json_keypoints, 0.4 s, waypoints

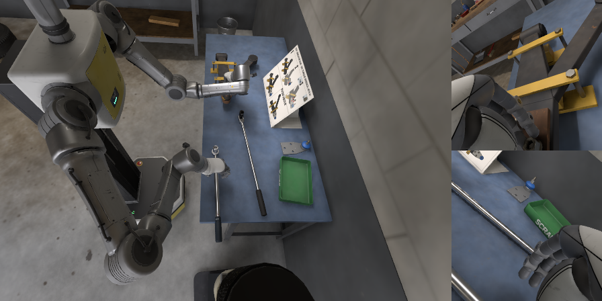R 486 -228 144, 0 1 -100, 99 17 0, 43, tips 14 21 134, 25 81 135, 7 80 136, -11 81 131. L 617 338 99, 0 0 -100, 39 -92 0, 13, tips 16 -35 134, 26 -66 135, 7 -63 135, -11 -47 60. Base. Camera 442 -614 1025, 10 49 -87, 99 -8 7
{"right": {"points": [486.2, -228.7, 264.4, 455.2, -233.4, 144.4, 517.3, -222.7, 144.5], "thumb": [13.7, 21.0, 134.1], "index": [25.1, 80.5, 135.0], "middle": [6.5, 80.1, 135.5], "ring": [-11.3, 81.1, 130.9]}, "left": {"points": [616.8, 337.7, 218.7, 623.2, 322.9, 98.6, 610.1, 353.6, 98.8], "thumb": [16.1, -35.3, 134.0], "index": [25.7, -66.4, 134.9], "middle": [6.5, -63.5, 135.0], "ring": [-10.8, -46.7, 60.5]}, "base": [0.0, 0.0, 0.000]}

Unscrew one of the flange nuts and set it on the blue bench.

{"right": {"points": [486.2, -227.6, 264.9, 455.2, -232.5, 144.9, 517.5, -221.7, 145.0], "thumb": [13.5, 20.1, 134.5], "middle": [6.5, 80.9, 135.6], "ring": [-11.3, 81.0, 131.0]}, "left": {"points": [615.1, 338.2, 218.7, 604.6, 320.0, 98.7, 625.1, 356.6, 98.7], "thumb": [15.1, -31.3, 134.0], "index": [25.7, -70.4, 134.9], "middle": [6.5, -68.5, 135.0], "ring": [-10.8, -46.8, 60.5]}}
